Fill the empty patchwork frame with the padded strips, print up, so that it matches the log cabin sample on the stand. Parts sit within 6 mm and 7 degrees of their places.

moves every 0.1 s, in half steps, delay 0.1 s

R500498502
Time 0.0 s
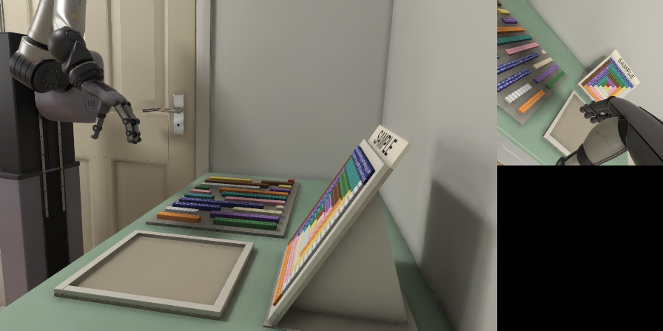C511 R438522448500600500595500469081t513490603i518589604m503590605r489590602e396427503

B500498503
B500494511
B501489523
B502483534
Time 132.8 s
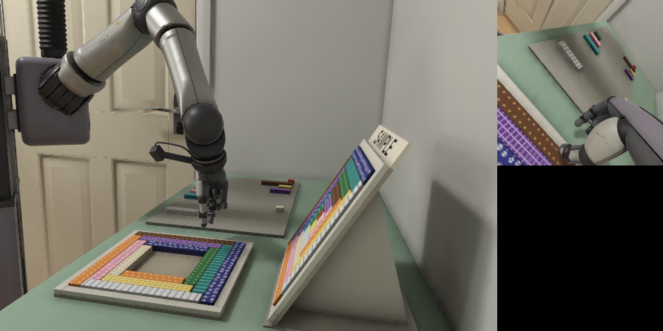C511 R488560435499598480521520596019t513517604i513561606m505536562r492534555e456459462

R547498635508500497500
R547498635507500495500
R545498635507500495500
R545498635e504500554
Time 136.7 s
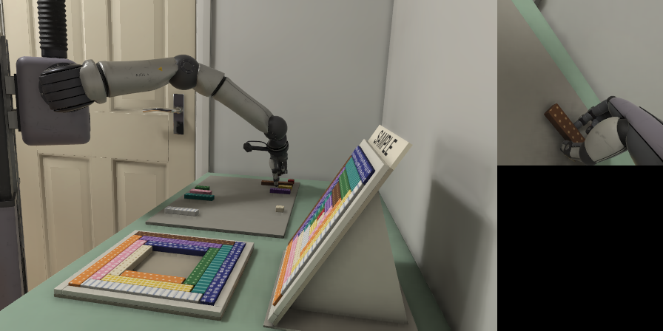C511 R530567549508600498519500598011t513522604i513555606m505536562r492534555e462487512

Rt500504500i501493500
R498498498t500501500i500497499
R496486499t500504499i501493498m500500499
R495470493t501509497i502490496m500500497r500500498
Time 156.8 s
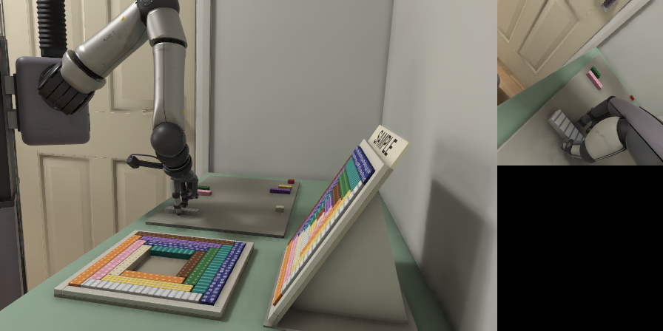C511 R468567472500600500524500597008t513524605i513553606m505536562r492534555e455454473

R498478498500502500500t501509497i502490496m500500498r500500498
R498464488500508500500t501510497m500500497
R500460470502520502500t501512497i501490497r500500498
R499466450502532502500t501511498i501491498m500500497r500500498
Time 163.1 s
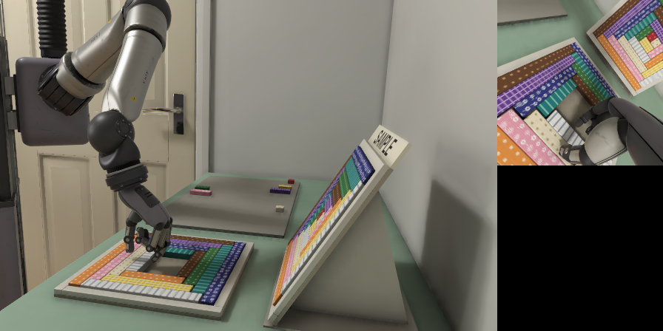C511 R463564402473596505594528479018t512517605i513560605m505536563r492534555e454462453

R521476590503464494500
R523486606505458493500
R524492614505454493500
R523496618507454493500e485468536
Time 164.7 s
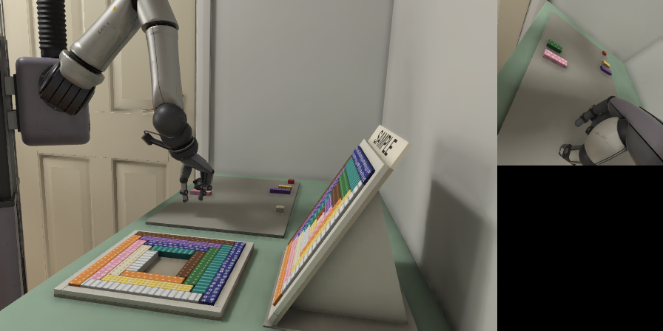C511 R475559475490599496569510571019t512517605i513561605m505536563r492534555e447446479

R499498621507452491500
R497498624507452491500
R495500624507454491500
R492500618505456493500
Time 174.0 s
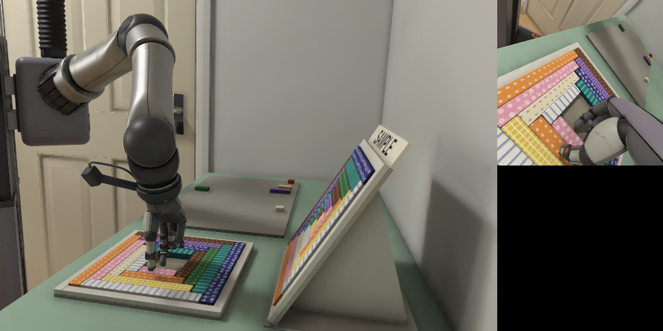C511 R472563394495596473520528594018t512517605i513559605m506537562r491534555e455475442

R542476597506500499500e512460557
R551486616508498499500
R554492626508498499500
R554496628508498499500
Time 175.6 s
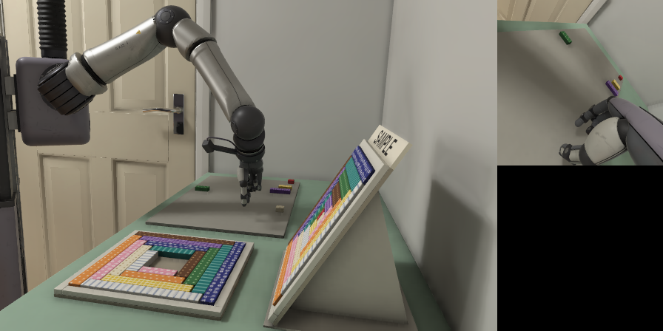C511 R507560472498599488519512597019t512517605i513561605m506537562r491534555e461463482

R553498630508500497500
R554498628508500497500
R555498630510500497500
R555498630510500499500
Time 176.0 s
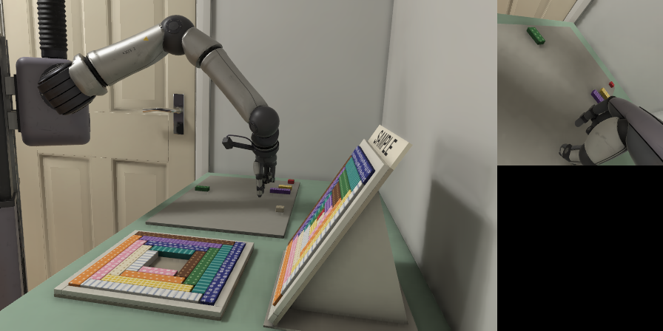C511 R516560493499600492519508598019t512517605i513561605m506537562r491534555e462466490

R555498630510498499500
R552500622508498497500
R546500613508500497500
R537504594506500497500
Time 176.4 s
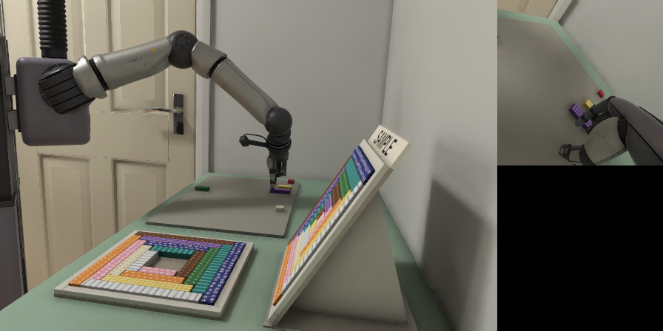C511 R526560514499600497518503598019t512517605i513561605m506537562r491534555e463474498

R526506571
R517506546
hold
R503500510502500498500
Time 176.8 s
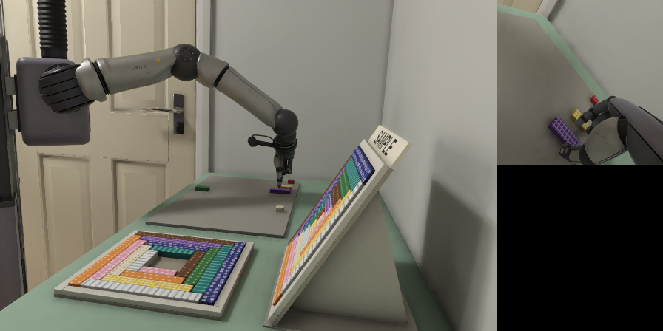C511 R530561525500600499518501598019t512517605i513561605m506537562r491534555e465481502

hold
hold
hold
R496512503500506500500
R497526505500512500500
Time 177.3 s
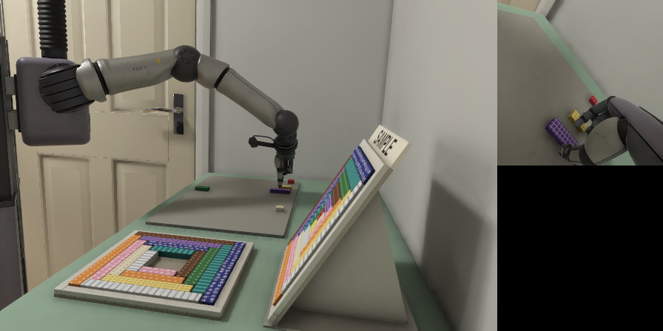C511 R531561526500600500518500598019t512517605i513561605m506537562r491534555e465482502

R497530505
R496526503t500505500i500496500
R496518501i500495500
Rt500505500
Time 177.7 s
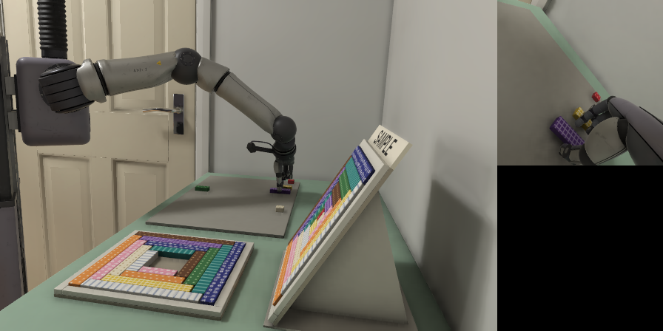C511 R531565527500600500523500597018t512518605i513560605m506537562r491534555e465483503

R498504500t500505500i500495500
Rt500504500i500495500
Rt500504500i500495500
R498498500t500501500i500498500
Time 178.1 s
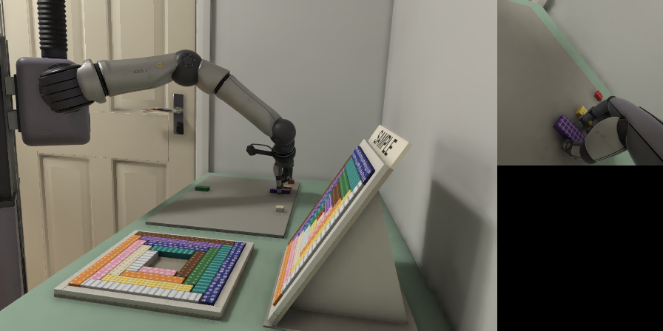C511 R531567527500600500523500597010t512524605i513556605m506537562r491534555e465484503

R498484498t501505499i501495499
R495470495500502500500t501509497i502491497m500500497r500500498
R484458470500512498500e487442492
R470458442498522498500t500510497i501490497r500500498e481422482
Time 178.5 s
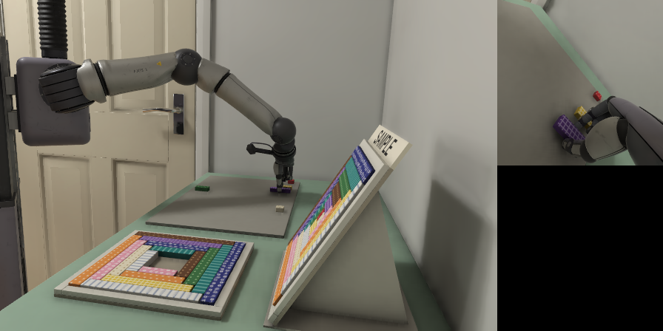C511 R531565526500600500524500597007t513525605i513554606m506537561r491534555e465483503

R455466409498532498500m500500497r500500498
R444480391496540499500t501509498r500500498
R441490379496544499500m500500497r500500498
R438496375496546499500
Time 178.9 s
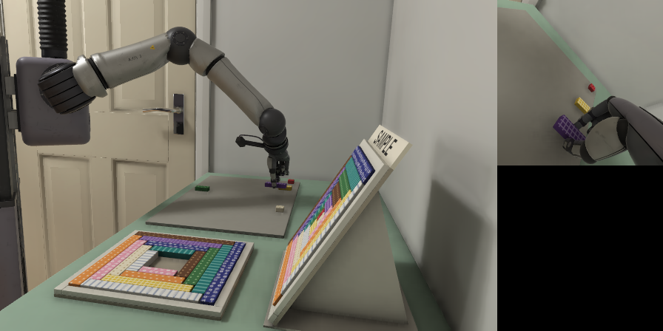C511 R525560514501600499539500592007t512526604i513553605m506537557r491534552e461470499

R438498373496546499500m500500497r500500498
R436498374496546499500
R436498374496546499500
R436498374496546499500m500501498r500501498
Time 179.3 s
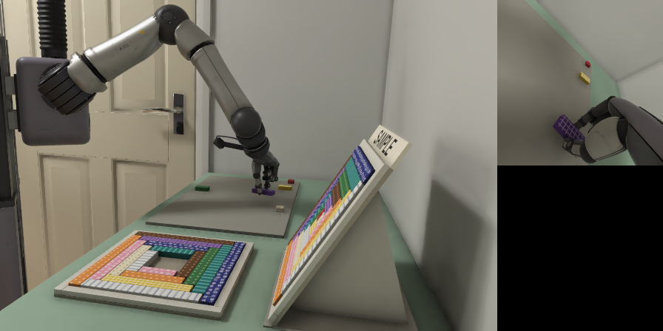C511 R516559493502600497561501579007t513525604i513553605m506537554r491534550e458459491

R438500373496546501500
R440500373496546501500
R440500373496546499500
R440498373496546499500r500501499
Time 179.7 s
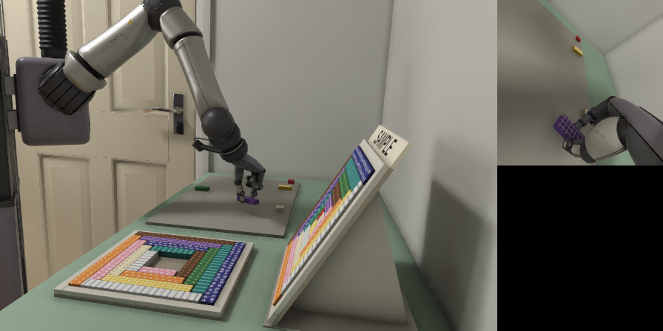C511 R506559472501600495580502560007t513525604i513553605m506538553r491535548e455454482

R438498373496546499500
R438498373496546499500
R440500373496546499500
R440500373496546499500
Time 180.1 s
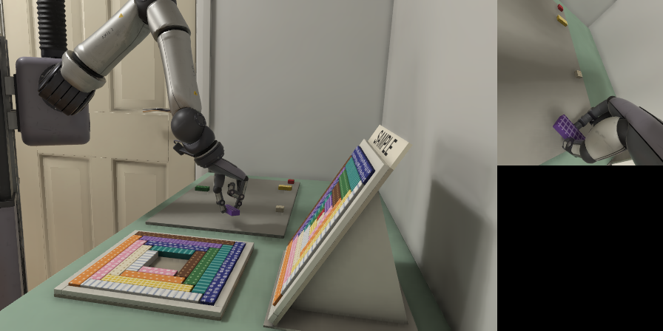C511 R496559450501600492593502537007t513525604i513553605m506538552r491536547e453452474

R440500373496546499500
R440498373496546499500
R442498373495546497500
R442500373496546499500
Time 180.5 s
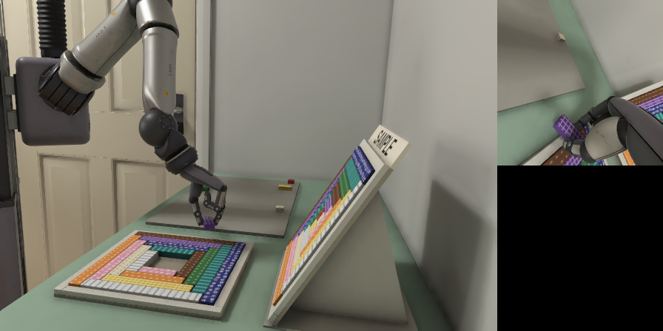C511 R487560432500600491599502515007t513525605i513553605m506538552r491536547e452453465

R445502383496542499500
R451504396496538499500
R463510422496530499500
R472514447496520499500
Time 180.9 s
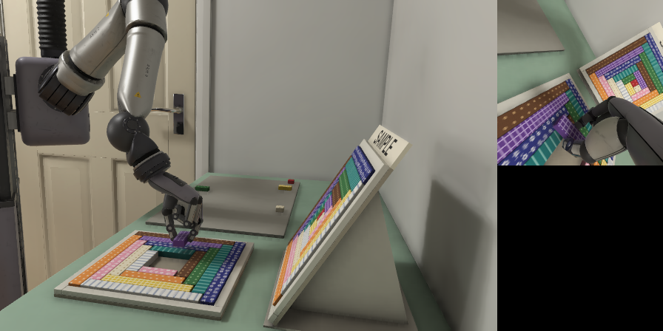C511 R477560409498599489599500488008t513525605i513553605m506538552r491536547e451456457

R484510470498512500500
hold
hold
R498500500498500500500
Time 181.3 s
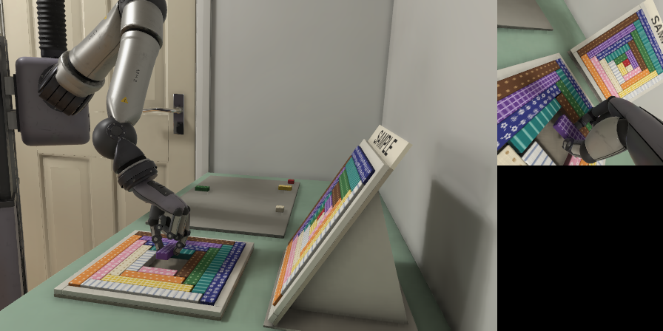C511 R474562403498599489598500479008t513525605i513553605m506538552r491536547e452458453

R500498502
hold
hold
R500504502
R500510502500502500500
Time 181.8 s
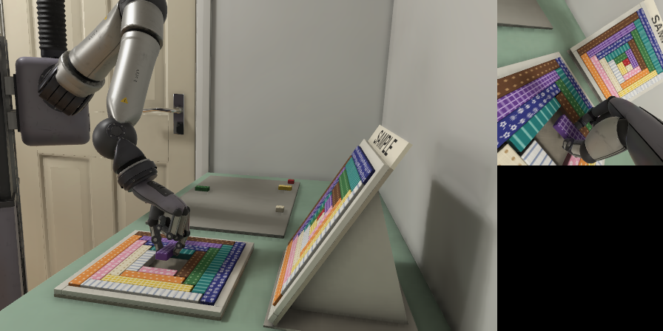C511 R474562402497599488598500478008t513525605i513553605m506538552r491536547e452459453

R501514506e498506488
R501512510502502498500e499504490
R501514508508500497500
R499516504514500496500
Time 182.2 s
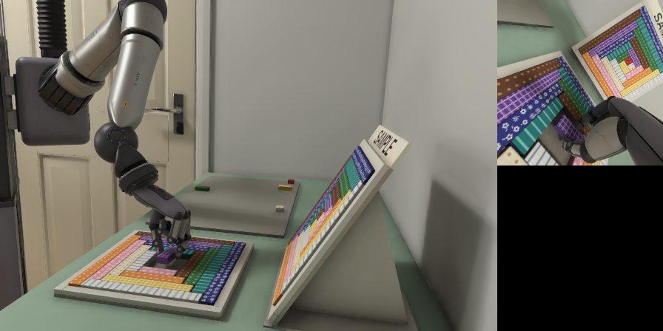C511 R474564403497599488597500478008t513525605i513553605m506538552r491536547e452459452

R500516500518500496500
R498514500520500495500t500507498i501493498
R498508500513500494500t500502500i500498500
R496502503507500491500t500499500i500501500
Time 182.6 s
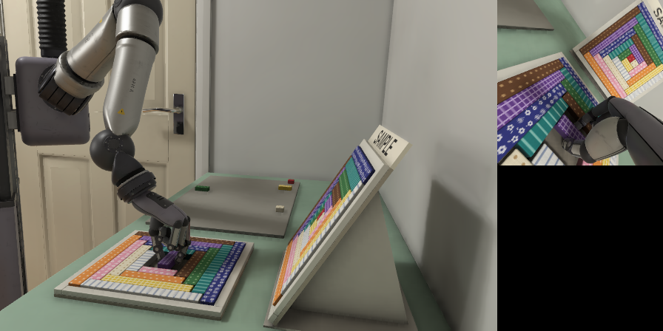C511 R474567403500600497597499478008t513525604i513553605m506538552r491536547e451461447

R497496505499500480500t500498500i500502500
R495492505496500468500t500497500i500503500
R496490503492500461500t500496500i500504500
R502490500490500461500t500494500i500505500m500499504r500499504
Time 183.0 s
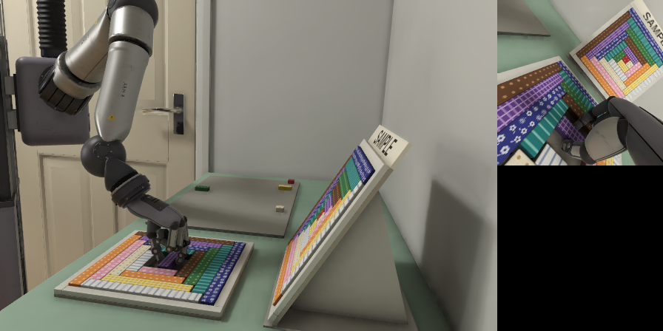C511 R474567404509600499597491478011t512523605i513556605m506538552r491536547e449462444

R516492496494500473500i500504500m500498506
R529496494496500484500m499499507r500499504
R534496495m499500505r500499504
R530498496m500500504r500499504
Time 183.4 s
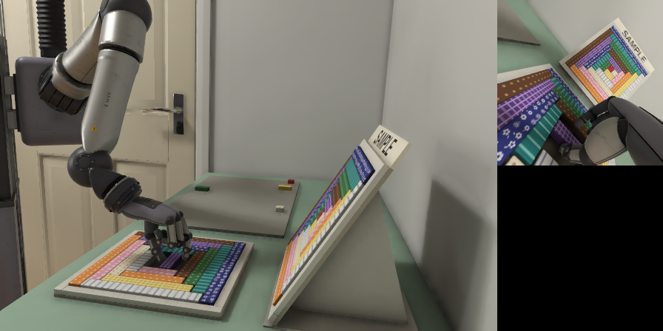C511 R476565403526596495594473479018t512518605i513560606m506536558r491535551e447464440

R520500499m500500502
R512502498m500500502r500500502
hold
hold
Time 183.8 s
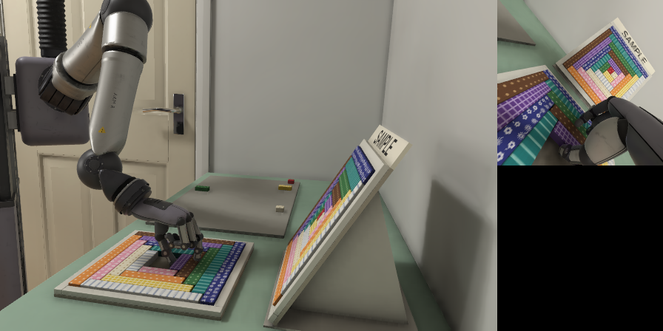C511 R480566402527596495594472479019t512517605i513561606m505536561r491534555e448465440

Rt501502500
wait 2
R493498505
R487496506t500503499
R487488506
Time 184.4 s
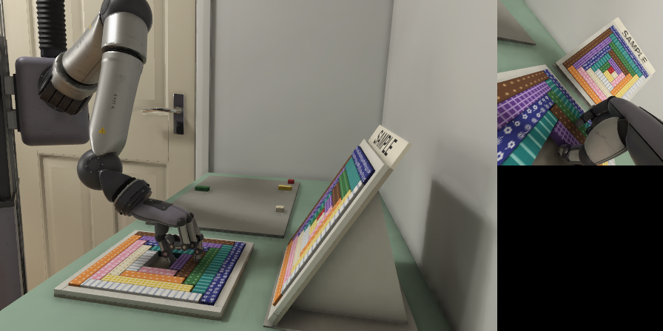C511 R480566402527596495594472479019t513517605i513561606m505536562r491534555e448465440

R491478507t500501500
R500468526498492502500t500499500
R507464551498482502500e497464533
R514472583497470505500e497464539
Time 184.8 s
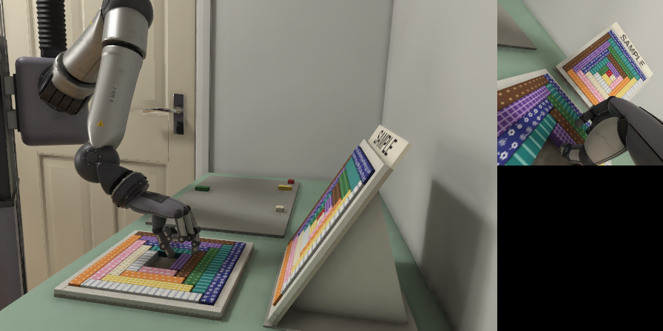C511 R479562404527596495594473481018t513518604i513561606m505536562r491534555e448462442

R517482605497460506500
R517490619495454507500
R514496625495452509500
R512498628495452509500
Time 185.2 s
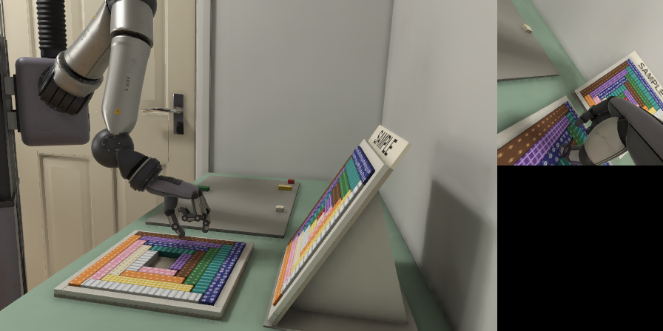C511 R482560418525597498597475499018t513518604i513561606m505536562r491534555e448457449

R510498628495452509500
R506498628495452507500
R504498629495452507500
R502498629495452507500
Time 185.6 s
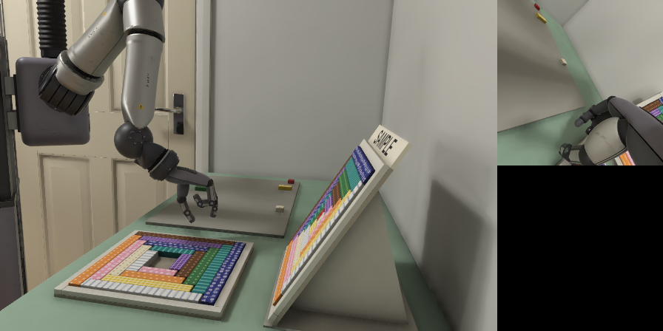C511 R483559439520598501595480526018t513518604i513561606m505536562r491534555e449453458

R498498632495452509500
R496498632497452508500
R494498632495454509500e496484557
R490498631495454507500
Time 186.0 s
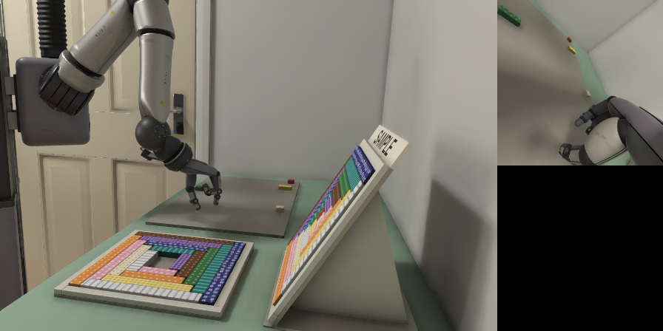C511 R484559463515599503583486553018t513518604i513561606m505536562r491534555e450450468

R488498631495452507500
R484498633495452507500
R482498634495452509500
R480498634497452508500
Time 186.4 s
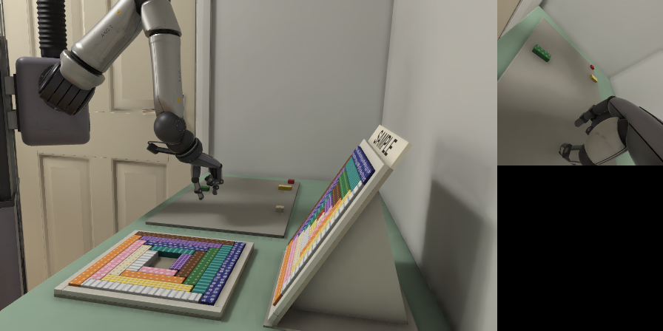C511 R482559485510599503567491574018t513518604i513561606m505536562r491534555e449448478

R479498634497452508500
R475498635495454507500
R472498633495454507500
R471500625495456507500
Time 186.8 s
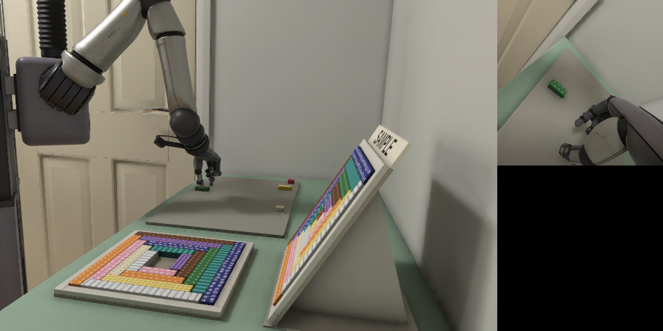C511 R479559504505600502548496588018t513518604i513561606m505536562r491534555e447447489

R473502613497462506500
R478506588499470504500
R482508561499480504500
R489506536500488502500
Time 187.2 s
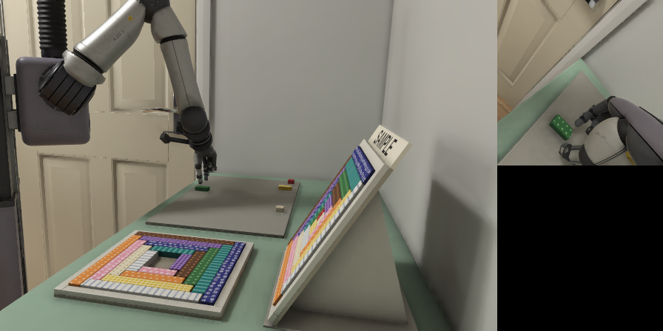C511 R475560523501600500527500596018t513518604i513561606m505536562r491534555e445448498

hold
hold
hold
hold
R500514500
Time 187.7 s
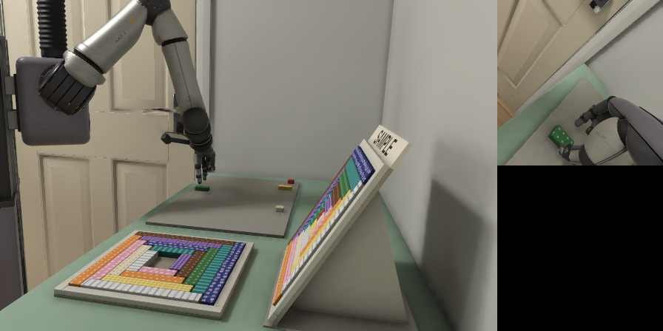C511 R474561527500600500522500598018t513518604i513561606m505536562r491534555e445449501

R500528498500502500500
R500532498
R498528500t500503500i500495500
R498518500t500504500i500494500
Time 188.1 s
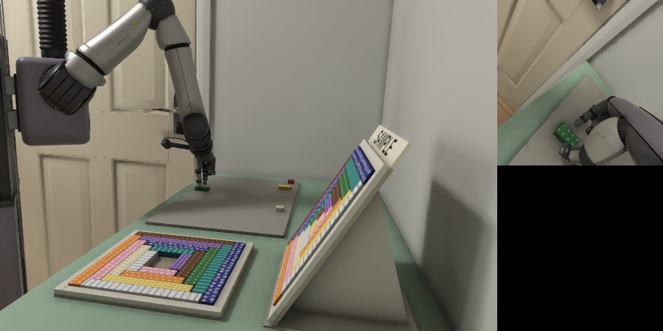C511 R474565527500600500522500597018t513518604i513561606m505536562r491534555e447451501

R498512500i500494500
Rt500504501i500494500
Ri501494500
Rt500504500i501494500
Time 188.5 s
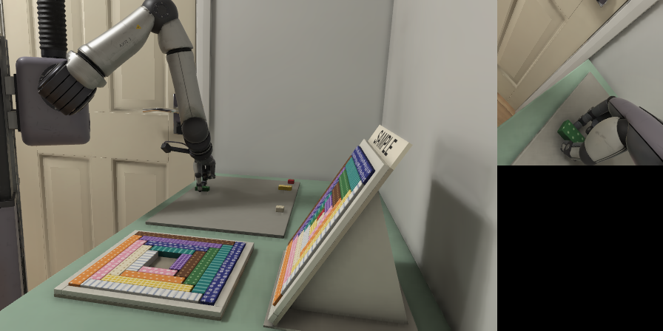C511 R474567527500600500523500597010t513522605i513554606m505536562r491534555e449453502

R498498500t500504500i501494500
R498484500t500506498i500494498m500500499
R497470494t500510497i501490496m500500497r500500498
R498460468
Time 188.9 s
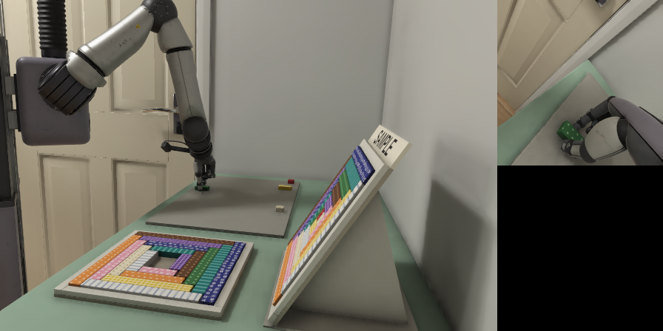C511 R474566527500600500523500597008t513523605i513552606m505536562r491534555e449453502

R497460436500500502500t501512497i502490497m500500497r500500498
R496470402t501511497m500500497r500500498
R497482379501500504500r500500498
R495492367501500504500
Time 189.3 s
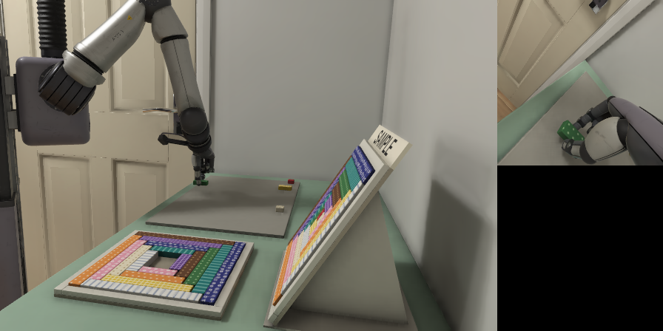C511 R474560516499600501523500597007t513524604i513552606m505537558r491534553e446448496

R495496363501500504500i501489497m500500497r500500498
R495498361499498504500
R494500359499498504500r500500498
R494500359499500506500m500500498r500501498
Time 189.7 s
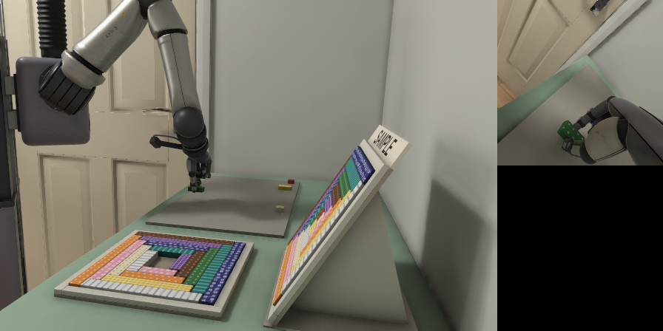C511 R473559493497600501522499597007t513524604i513552606m505537555r491534550e448448485

R494500359
R495500361499500504500
R495500361499500504500m500501499r500501498e521530432
R495500361501498506500e518534429
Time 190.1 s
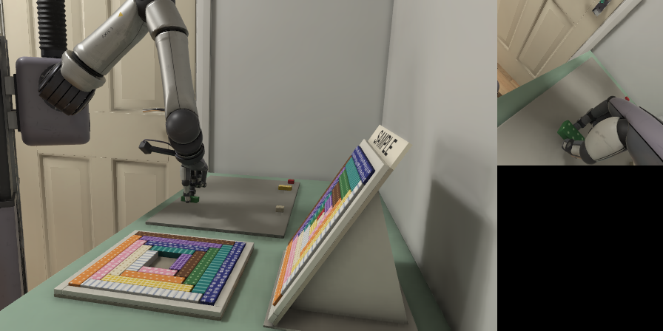C511 R473559473495600502523500597007t513524604i513552606m505537554r491535549e452451476

R494500359e516538427
R494500359499500504500e516542429
R494498359499500504500e512544428
R497498361499500504500e509550424
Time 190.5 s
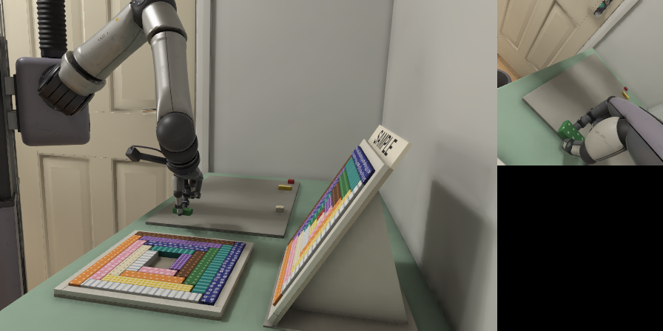C511 R472560447493600502522499598008t513524604i513552606m505538553r491536547e455457464

R495500361499500504500e505556421
R495500361499500504500e499558419
R495500363499500504500
R494502372501500504500
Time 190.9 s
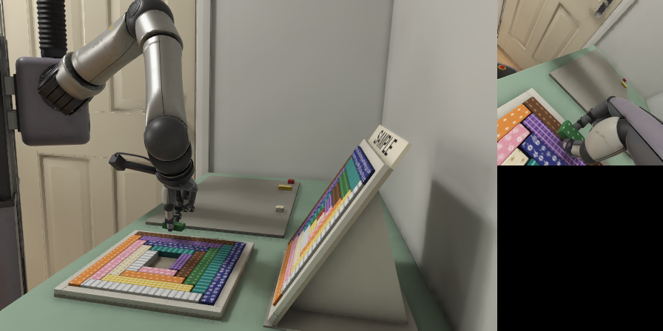C511 R472560424490599502522500598008t513524604i513552606m505538553r491536547e456465452

R494506388
R496512416500500502500
R498516444
R498514470
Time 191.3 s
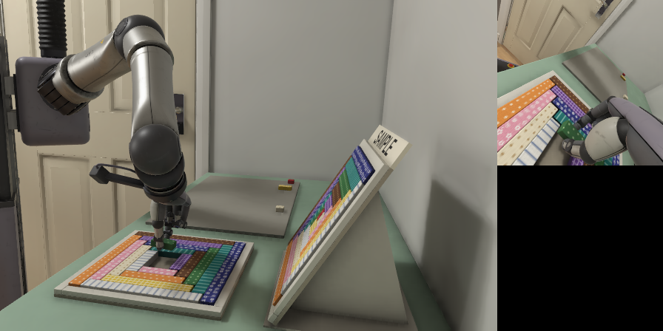C511 R471561406488599503522499598008t513524604i513552606m505538553r491536547e454476439

R498508488498500500500
hold
hold
hold
hold
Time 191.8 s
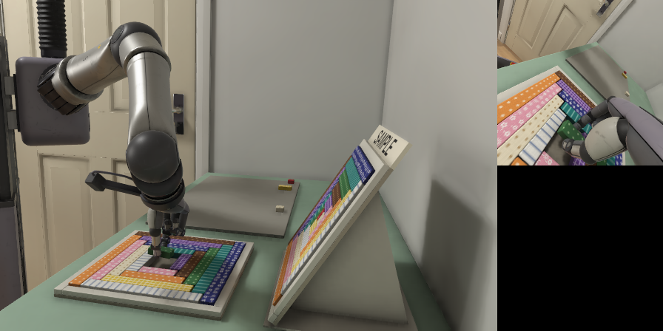C511 R471563404488599503522500598008t513524604i513552606m505538553r491536547e453479436

Rt502510498
hold
R501496504
hold
hold
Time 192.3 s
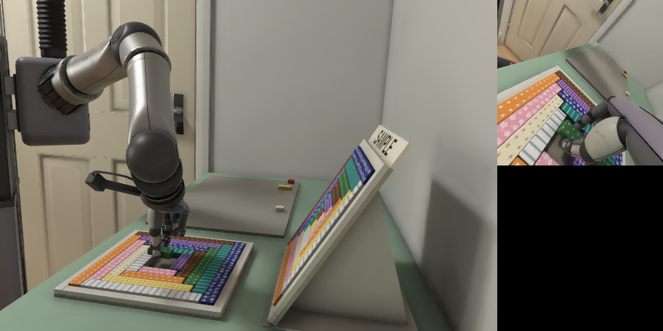C511 R471563404488599502522500598008t514524605i513552606m505538553r491536547e453479437

hold
R502502502500498500500
R505506503500496500500
R506510501
R508510501500498498500
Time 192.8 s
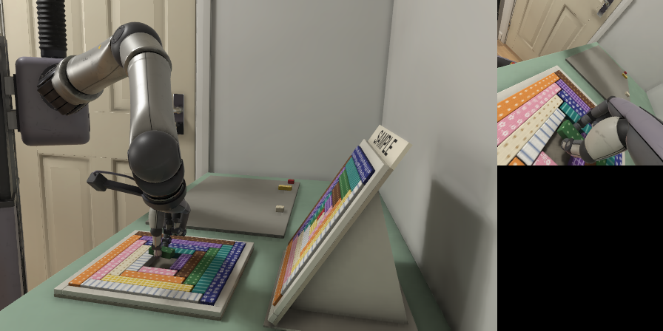C511 R471563404488599502521500598008t514524605i513552606m505538553r491536547e453479437

R506514501499498492500
R502518502498500486500
R498518502496500482500
R498514502495500480500t499508498i501492497
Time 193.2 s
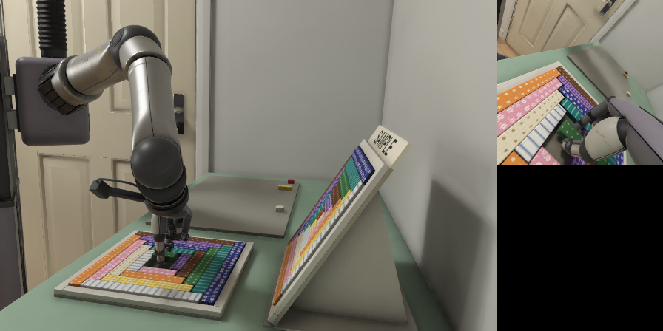C511 R472565404491600502520500598008t514524605i513551606m505538553r491536547e453481436

R500508502500500486500t500503499i501497499
R502504500507500491500t500499500i500501500
R502500498521500493500t500498500i500503500
R501496496533500491500t500497500i499504500
